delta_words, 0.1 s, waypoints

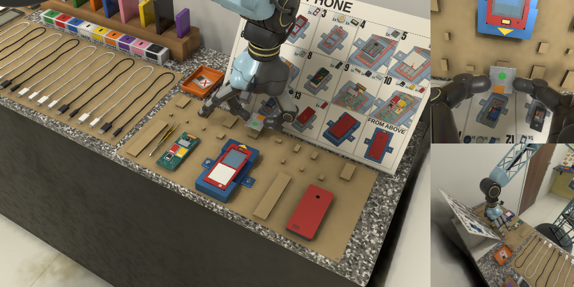R 90 637 677, -1 100 0, -90 -1 44, 30, tips 0 -28 158, 30 115 165, 0 25 160, -30 116 164. Base. Camera 673, 0 72 69, 100 0 0

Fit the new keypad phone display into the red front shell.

R left 18 up 6 near 34 tipaway 0 close 3t500501500i500500500m500498499r500503498 B500500500
